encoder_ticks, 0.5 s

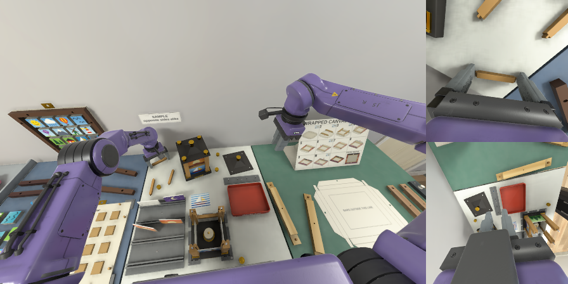R joints 143 62 47 113 79 106 -80, 450 -290 303, 0 0 -100, -100 3 0, 22. L joints 100 3 5 51 8 -57 46, 633 246 17, 0 0 -100, -47 88 0, 94. Torso joints 786. Base. Camera 129 -9 701, 67 -8 -74, -11 -99 0
3675,2751,2588,3332,2952,3252,1134,22,3184,2077,2105,2628,2144,1397,2572,94,786,0,0,2048

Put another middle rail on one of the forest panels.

3675,2751,2588,3332,2952,3252,1134,22,3177,2077,2105,2621,2143,1398,2571,82,786,0,0,2048
